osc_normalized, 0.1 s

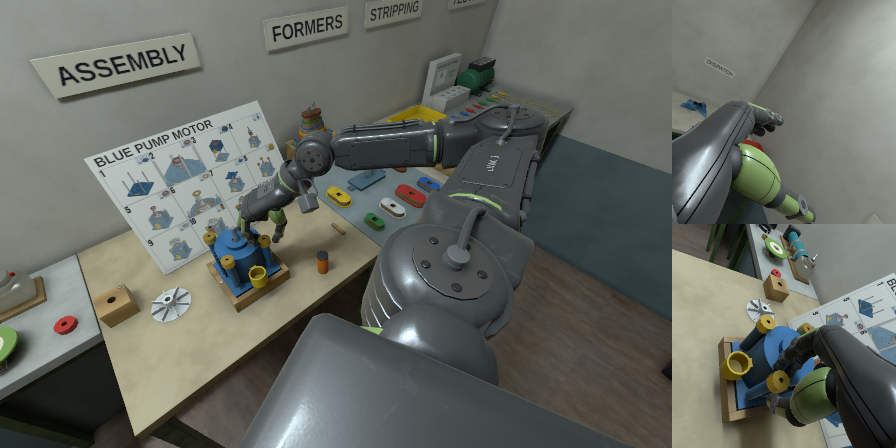R 365 -384 961, 6 4 -100, 85 53 7, 26, tips 15 27 124, 23 67 126, 6 67 126, -10 41 65, -21 39 59. L 432 335 1412, 95 -26 -16, -30 -91 -29, 96, tips 15 12 123, 21 -106 124, 4 -106 125, -13 -107 122, -28 -104 102. Base. Head -65 45. Camera 54 -74 1421, 30 -64 -71, -91 -43 0

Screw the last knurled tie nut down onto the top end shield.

[0.003, -0.003, 0.000, 0.005, -0.008, 0.238, 0.47, 0.000, 0.000, 0.000, 0.000, 0.000, 0.000, 0.000, 0.000, 0.000, 0.000, 0.000, 0.000, 0.000, 0.000, 0.000, 0.002, -0.001, 0.000, 0.000, 0.000, 0.000, -1.00, 0.000, 0.000, 0.000, 0.000, 0.000, 0.000, 0.000, 0.000, 0.000, 0.000, 0.000, 0.000, 0.000, 0.000, 0.000, 0.000, 0.000, 0.000, 0.000, 0.000]
